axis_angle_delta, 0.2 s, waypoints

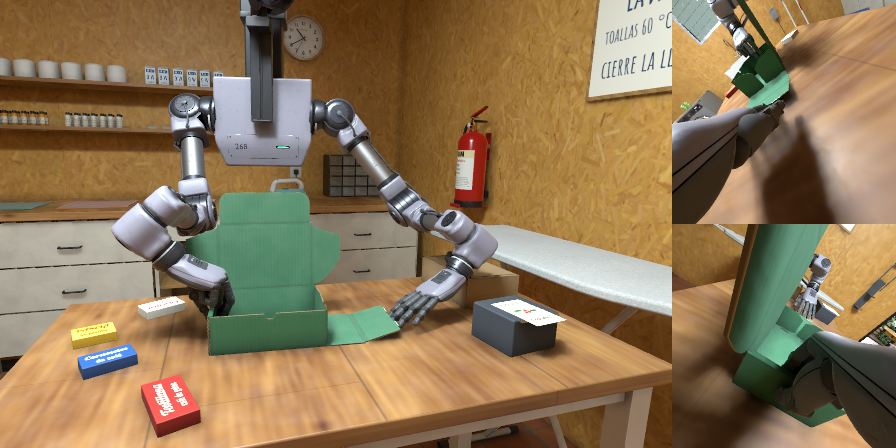R 523 -64 50, -10 8 -99, -11 99 9, 3, tips 13 39 123, 21 57 125, 5 58 125, -12 43 56, -28 40 51. L 453 409 -15, 5 -5 -100, -29 95 -6, 29, tips 55 -104 74, 30 -143 97, 5 -153 102, -20 -145 97, -44 -122 86. Base. Camera 1334 123 380, -98 8 -17, 7 100 2

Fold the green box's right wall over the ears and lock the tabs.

right position: -0.1 0.1 -0.7; rotation: -0.34 0.79 -0.50 0.1; gripper: 0.0; thumb: 0.6 3.0 -1.5; index: -0.1 -1.6 -0.7; middle: 0.0 -1.4 -0.8; ring: 0.0 0.0 0.1; little: 0.0 -0.1 0.1
left position: 0.2 -1.7 2.2; rotation: -0.95 -0.30 0.00 2.1; gripper: 2.9; thumb: 0.0 0.0 -0.1; index: 0.0 0.0 0.0; middle: 0.0 0.0 0.0; ring: 0.0 0.1 0.0; little: 0.0 0.0 0.0
base: 0.0 0.0 0.0
